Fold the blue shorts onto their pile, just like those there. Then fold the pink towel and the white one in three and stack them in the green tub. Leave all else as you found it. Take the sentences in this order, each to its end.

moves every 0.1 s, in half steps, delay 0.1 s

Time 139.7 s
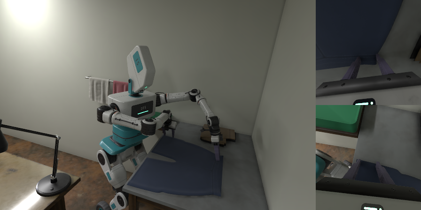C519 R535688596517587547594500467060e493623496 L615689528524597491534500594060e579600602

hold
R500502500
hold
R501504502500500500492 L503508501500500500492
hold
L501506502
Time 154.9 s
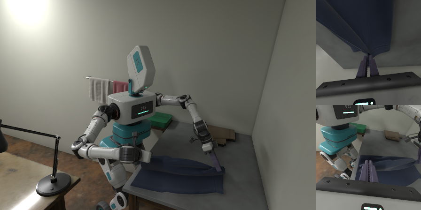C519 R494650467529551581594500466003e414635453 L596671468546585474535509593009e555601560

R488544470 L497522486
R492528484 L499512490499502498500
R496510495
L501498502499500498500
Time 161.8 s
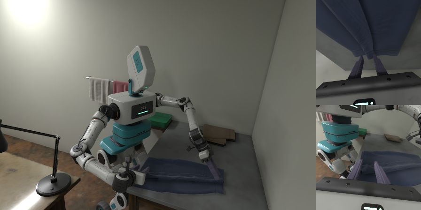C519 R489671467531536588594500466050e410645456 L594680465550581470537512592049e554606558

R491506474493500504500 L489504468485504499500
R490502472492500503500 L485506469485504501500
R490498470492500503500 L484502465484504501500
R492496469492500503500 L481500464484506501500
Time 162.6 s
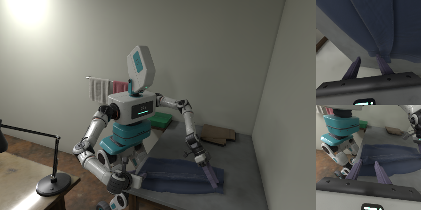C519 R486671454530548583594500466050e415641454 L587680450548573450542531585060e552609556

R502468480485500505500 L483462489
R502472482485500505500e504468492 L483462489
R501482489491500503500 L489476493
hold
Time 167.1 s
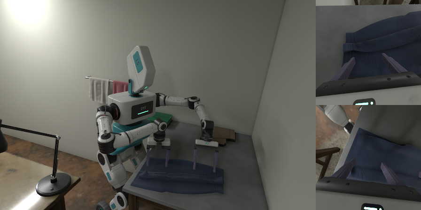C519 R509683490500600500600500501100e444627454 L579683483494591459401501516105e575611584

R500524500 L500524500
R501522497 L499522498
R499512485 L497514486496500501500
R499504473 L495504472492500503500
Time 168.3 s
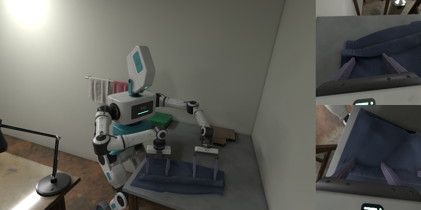C519 R509688475499600500600501501100e439629453 L577687469492585448401501516105e572618578

R499500498
hold
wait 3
R501500496 L498494494
R501498491 L499488490498500501500
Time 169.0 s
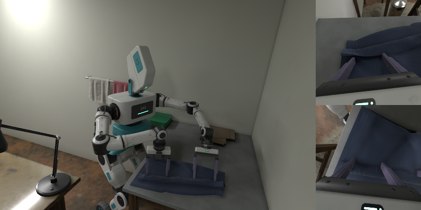C519 R509688475500600500600500501100e438629453 L577687468492584447401501516105e572618577

R500498481 L495490480494500502500
R500498475 L496496476492500503500
R500500470 L495498472492500503500
R500500470 L496496470492500501500
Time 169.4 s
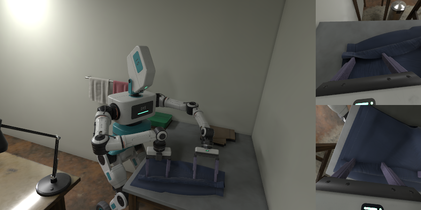C519 R509687471500600500600500501100e437628453 L576686465491583444401500516105e571619576

R498498471 L494498470492500501500
R498496471 L495500472492500501500
R499498473 L495500472492500501500
R500498470 L497498472492500501500
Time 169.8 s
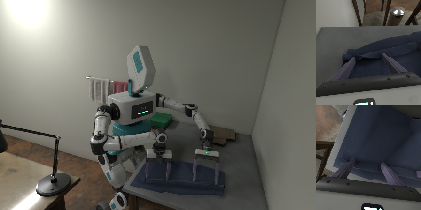C519 R509687464500600500600500501100e436628452 L575685458490579440401500517105e569622572

R500496468 L494496470492500501500
R499492466 L493494468491500503500
R499492466 L495492466490500501500
R502492468 L495492468492498501500
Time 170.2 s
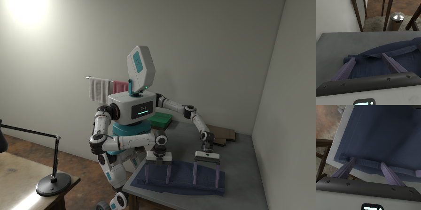C519 R509686458499600500600501501100e435627452 L574684452489575435401500517105e566624569

R500488470 L495490472494500502500
R500484475 L498488475496500501500
R501484478 L496486476
R501484478 L494486477
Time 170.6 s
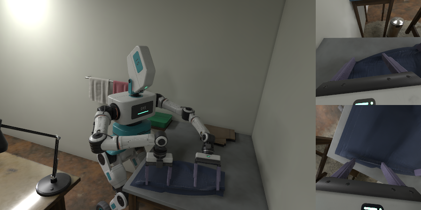C519 R509683451500600500600500501100e435626452 L573683445489572431401500516105e562626564

R499482477 L497486478
R499484479 L497488480
R500490487 L497490486
hold
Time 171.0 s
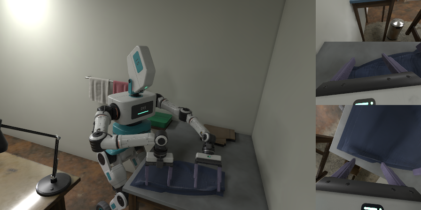C519 R509680446500600500600500501100e436624452 L572680441489572431401500516105e555625558

hold
hold
R510498505504506499496 L491496535509502497496
R522496509508512499492 L480490572521506493493
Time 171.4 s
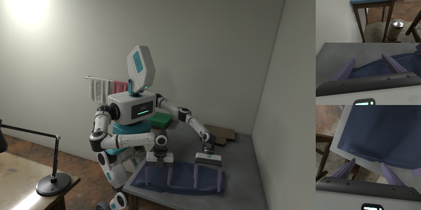C519 R510679446500600500600500500100e436624452 L572679441489572432401500516105e554625557

R525492512508514499500 L478488590527506493500
R525492512510514499495 L475490589530506494489
R525494511509514497500 L475490589530508494500
R525494511509514497497 L478488590530508494496
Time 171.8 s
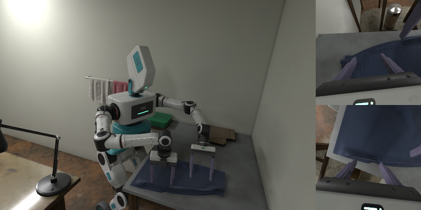C519 R515678449501600508599500490088e441623453 L566676459490585448402502521094e565615568

R525494511510514499500 L478486590529506492500e512446528
R525496512508514499497 L475488587529506492496
R528500514508512497500 L465502577530508494500
R530504513508512497497 L454516564528508495495
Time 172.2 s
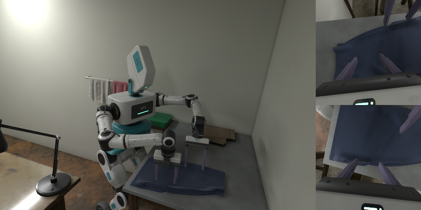C519 R521677451503599514598500479082e445623454 L561674478493594466403503526086e569604575

R532508512508512497500 L450522557526506495500
R532508514508512497497 L452522557525506493495
R532506514508512497500 L452522557525506493500
R530506513508512497500 L455520554523506494500
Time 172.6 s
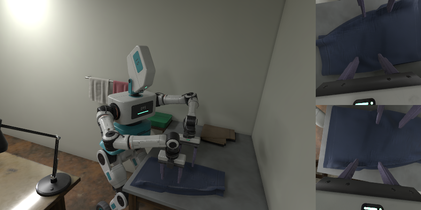C519 R528678454506598520596500470076e450624456 L550679490496599485405501531076e567601574

R518504509 L473512532516504497500
R505502502502502499500 L491504511
hold
hold
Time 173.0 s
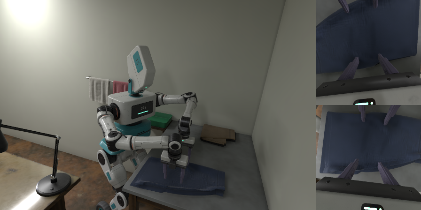C519 R531679456508597522594500466076e453625457 L545681496498600494406501533076e565599571

R499514496 L502514506
R498530494 L504530511
R497536492 L506536513
R497532492 L506532513
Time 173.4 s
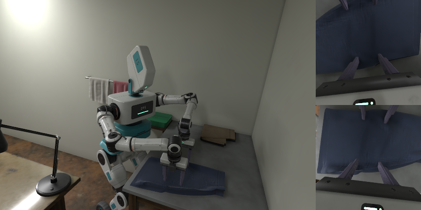C519 R530683455508597522594500467076e453627457 L546685498498600494406500533076e566601572

R498520494 L503520509
R499508498
hold
hold
hold
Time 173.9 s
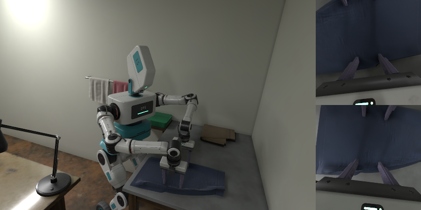C519 R530687454508597522594500466076e453629457 L547688499498600494406500533076e567603573

R500502500 L500502500
R500504500 L499506498
R501506502 L500508500
R501506502 L500508500
R501506502 L500508500
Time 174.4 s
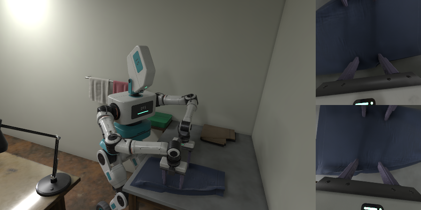C519 R530687455508597522594500466076e452629457 L546689499498600494406500533076e567603573

hold
R500504500
R500504500 L501508502
R500506500
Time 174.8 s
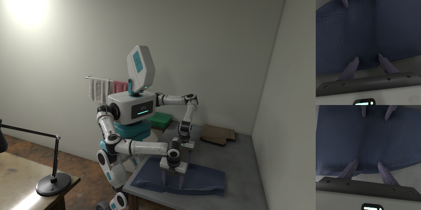C519 R530688455508597522594500466076e452629457 L546689499498600494406500533076e567603573

R501506502500500500490 L501508502500500500485
R501506502500500500490
R501506502500500500490
R501506502
